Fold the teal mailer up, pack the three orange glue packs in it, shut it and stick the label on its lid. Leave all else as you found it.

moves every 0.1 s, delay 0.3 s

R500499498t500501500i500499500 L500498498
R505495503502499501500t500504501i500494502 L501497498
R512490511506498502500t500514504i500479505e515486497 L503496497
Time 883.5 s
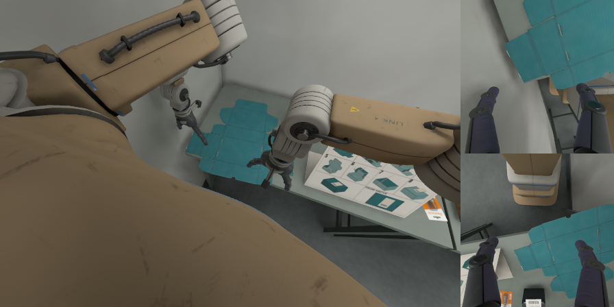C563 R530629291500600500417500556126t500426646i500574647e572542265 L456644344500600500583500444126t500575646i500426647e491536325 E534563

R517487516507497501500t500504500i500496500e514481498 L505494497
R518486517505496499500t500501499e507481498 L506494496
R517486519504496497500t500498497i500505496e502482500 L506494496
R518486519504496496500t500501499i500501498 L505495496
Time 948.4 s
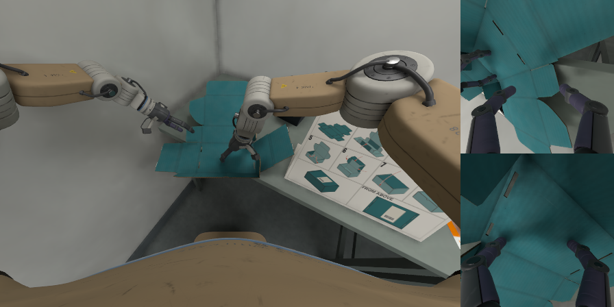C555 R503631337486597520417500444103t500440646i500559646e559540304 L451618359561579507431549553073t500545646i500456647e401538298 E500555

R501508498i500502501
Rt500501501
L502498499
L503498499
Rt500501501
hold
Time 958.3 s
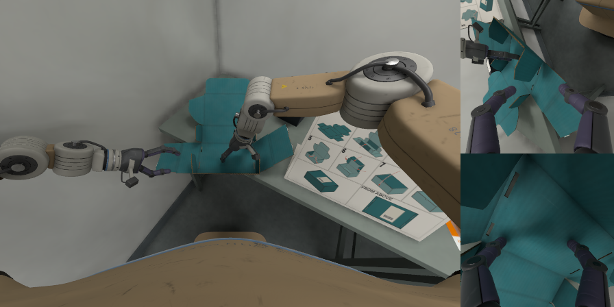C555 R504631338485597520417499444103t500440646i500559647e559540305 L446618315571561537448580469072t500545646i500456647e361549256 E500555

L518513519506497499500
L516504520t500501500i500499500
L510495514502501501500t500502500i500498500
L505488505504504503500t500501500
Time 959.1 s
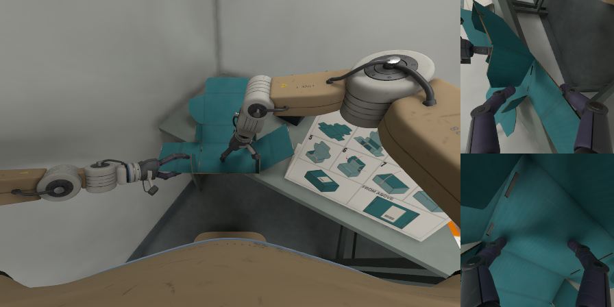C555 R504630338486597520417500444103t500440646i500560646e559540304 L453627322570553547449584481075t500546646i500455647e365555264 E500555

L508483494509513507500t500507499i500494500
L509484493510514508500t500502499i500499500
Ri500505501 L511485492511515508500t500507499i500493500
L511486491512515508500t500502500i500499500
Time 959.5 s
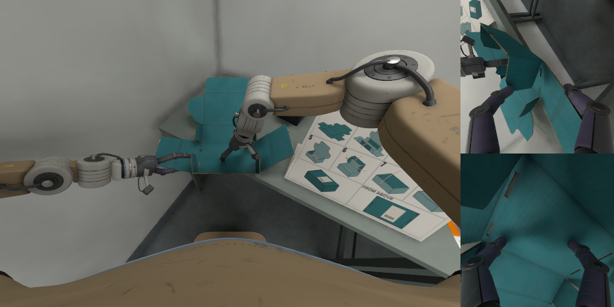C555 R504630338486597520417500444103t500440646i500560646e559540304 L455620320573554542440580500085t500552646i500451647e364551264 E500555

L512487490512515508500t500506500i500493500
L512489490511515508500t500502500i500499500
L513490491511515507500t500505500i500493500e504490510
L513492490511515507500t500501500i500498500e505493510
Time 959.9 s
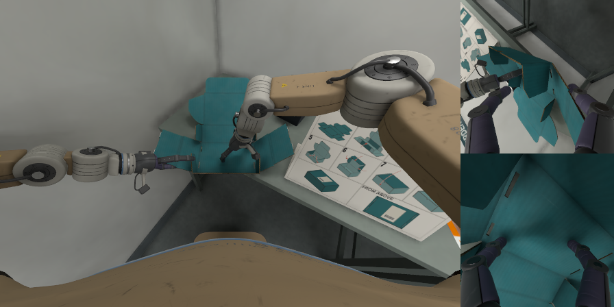C555 R504630338486597520417499444103t500440646i500560647e559540304 L459615316575556536434571525097t500560645i500447647e365548265 E500555

L513493490512515506500t500505500i500493500e505493510
L513495490512515506500t500501501i500498500e506496510
Ri500505499 L513496489512516506500t500505500i500493499e505497509
L512498490512516506500t500500501i500498500
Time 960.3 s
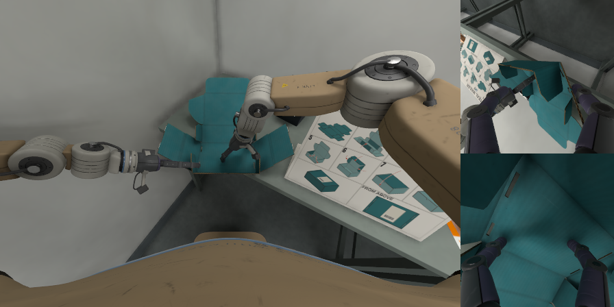C555 R504630338485597520417499444103t500440646i500559647e559540304 L464611312576559529436558550108t500567645i500442647e366545269 E500555

L512499491510514505500t500501501i500494500
L513499493508511503500t500498502i500496500
L511500495505507502500t500497502
Lt500496502
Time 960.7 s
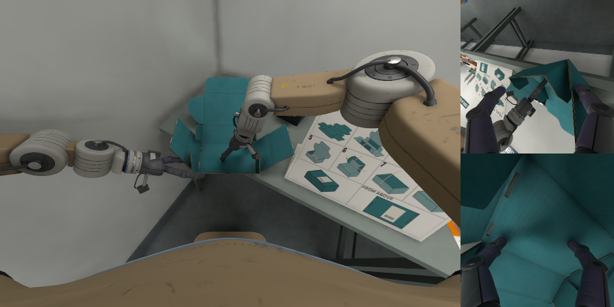C555 R504630338486597520417499444103t500440646i500559647e559540304 L468611308576561523445543572120t500573644i500436647e369544273 E500555

Lt500495501
Lt500495501
L501499499t500494501
L499500502502505500500
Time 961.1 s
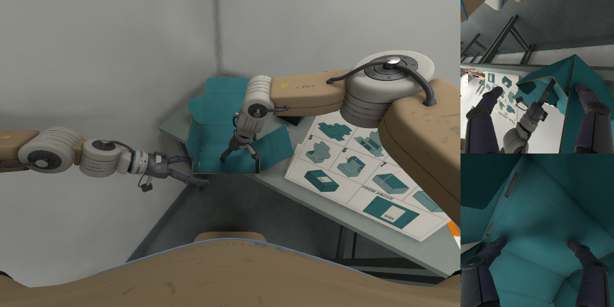C555 R504630338486597520417500444103t500440646i500560646e559540304 L471611307576562520450537578123t500573646i500433647e370545275 E500555

L495502506505511500500t500496501
L493504510508516500500t500496501i500505501
L492505512508517499500t500499500i500500499
L492505513508518499500i500499500
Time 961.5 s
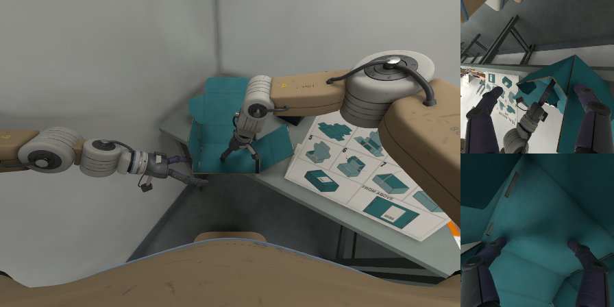C555 R504630338486597520417500444103t500440646i500560646e559540304 L471611307577561518453535581119t500569646i500433647e370544275 E500555

L492505513508517500500i500498500
L492505514509517500500
L492505514509518500500
L492505515508517500500
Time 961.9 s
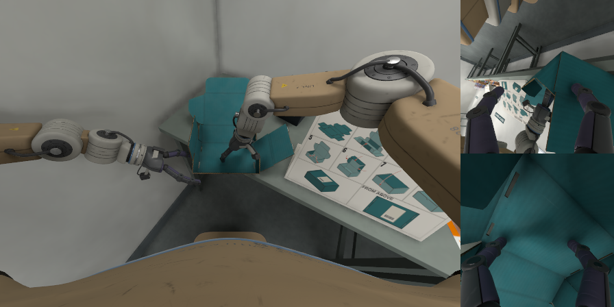C555 R504630338486597520417500444103t500440646i500560646e559540304 L467613312580559506474526593117t500567646i500433647e372544277 E500555

L492505517508517500500
Ri500504500 L494505521506512500500
L499506528504505500500
L502507532502499501500
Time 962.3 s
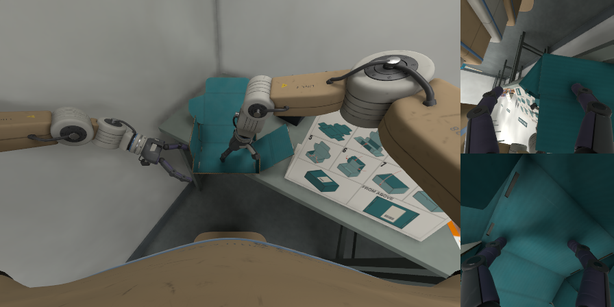C555 R504630338486597520417500444103t500440646i500560646e559540304 L463616318581559493498514599117t500567646i500433647e378544283 E500555

L503507534501497501500t500501500i500499500
L502507531499496501500t500503500i500498500
L502507526497496501500i500499500
Ri500504501 L501507522496496501500t500507499i500496500
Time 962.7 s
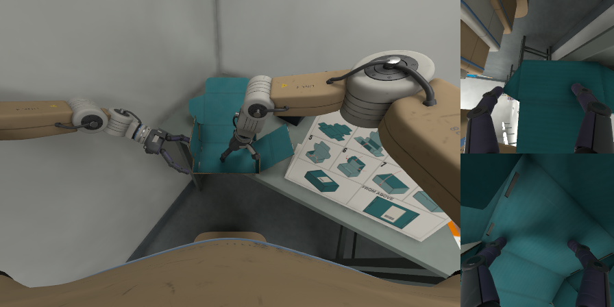C555 R504630337486597520417500444103t500440646i500560646e559540304 L462619330580559491504509599117t500567646i500433647e386546290 E500555

L500507521495495501500t500504500i500499500
L500510522494496501500t500506499i500494499
L502513522492498501500t500501500i500499500
L506511515493503500500t500504498i500493498
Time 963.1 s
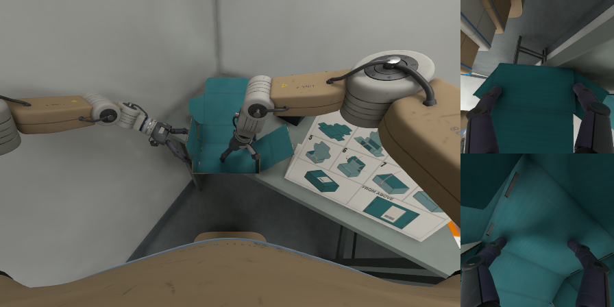C555 R504630337486597520417500444103t500440646i500560647e559540304 L462622340580560492500514599126t500572646i500428646e394549295 E500555

L510505505497507499500t500501500i500497500
Ri500504500 L512502498501510499500t500506497i500494497
L513501495502510500500i500495497
L510499494504507499500
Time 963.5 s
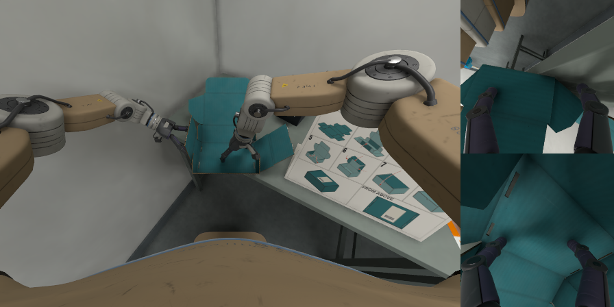C555 R504630337485597520417499444103t500440646i500560647e559540304 L462627348580558485501524597126t500576645i500421644e411557300 E500555

Ri500504499 L505495492506505497500i500498498
L501491490509502496500
L501489488510501497500t500499501i500502500
L502490486508501497500t500500499i500500499
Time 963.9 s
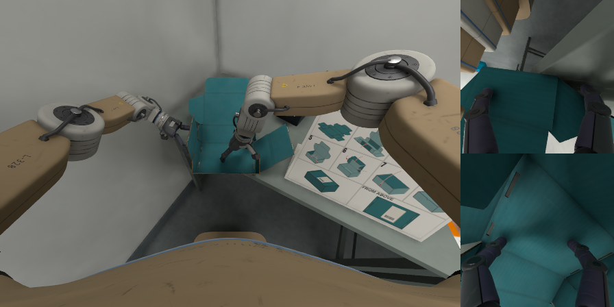C555 R503630337485597520417499444103t500440646i500560647e559540304 L466627346578558477514520597126t500581642i500416642e416559300 E500555

L503493485506501497500t500501499
L503494484504500497500
L503495483503500498500t500503498i500496498
L503498486504500498500t500503498i500496498
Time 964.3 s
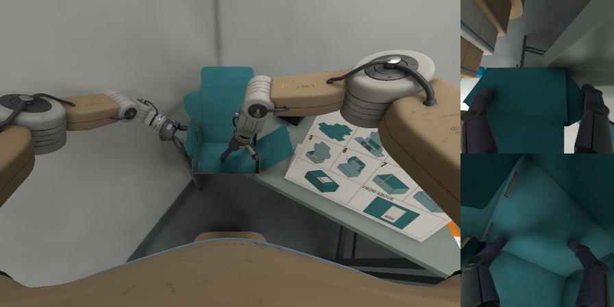C555 R504630337486597520417500444103t500440646i500559646e559540304 L466624342581556482516508598126t500582641i500417641e402552298 E500555

L503501491505500499500t500503498i500496498
L503504494506500499500t500504496i500494496
Ri500504501 L503505495507500499500t500502498i500497498
L503506496507500500500t500505496i500496497
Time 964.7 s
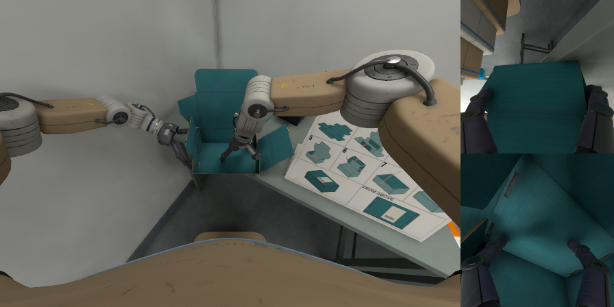C555 R504630337486597520417500444103t500440646i500560646e559540304 L467623337582555485516502599126t500587638i500413639e395551295 E500555

L502507496507499500500i500499498
L503507496507500500500t500505495i500496497
L503507496507500500500t500502498i500498498
L503508496506500500500t500504495i500493496
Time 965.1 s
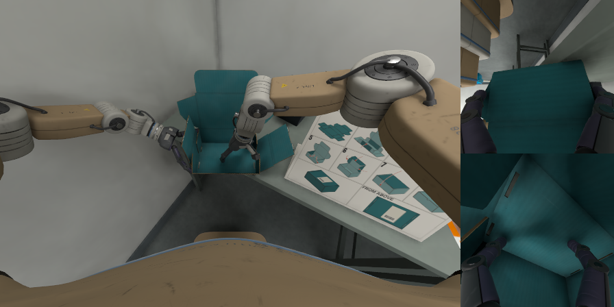C555 R504630337486597520417499444103t500440646i500560647e559540304 L468625336583555491516493598126t500594633i500409636e392552293 E500555

L503508496506500499500
L505506496505497499500
L507504496502493499500t500501499
L509502495500491499500
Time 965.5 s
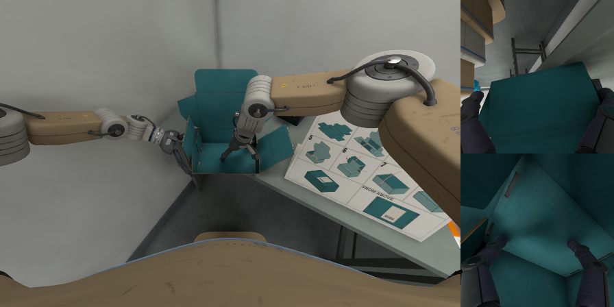C555 R504630337486597520417499444103t500440646i500560647e559540304 L468628335583555496515483597126t500600627i500405633e391554292 E500555

L510501496500490499500i500501501
L508499496498492499500t500497503i500504503
L504496497495496500500t500494505i500508505
L502493498493499500500
